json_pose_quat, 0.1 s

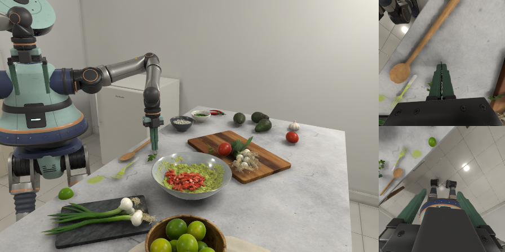R 345 43 311, 0 0 -100, 0 -100 0, 80. L 301 465 23, 13 1 -99, -10 100 0, 1. Camera 1399 223 575, -87 32 -37, 33 94 3
{"right": {"position": [0.345, 0.043, 0.311], "rotation": [0.000, -1.000, 0.000, 0.000], "gripper": 0.080}, "left": {"position": [0.301, 0.465, 0.023], "rotation": [0.067, -0.048, 0.997, 0.003], "gripper": 0.001}}

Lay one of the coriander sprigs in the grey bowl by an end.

{"right": {"position": [0.345, 0.043, 0.312]}, "left": {"position": [0.301, 0.465, 0.053], "gripper": 0.000}}
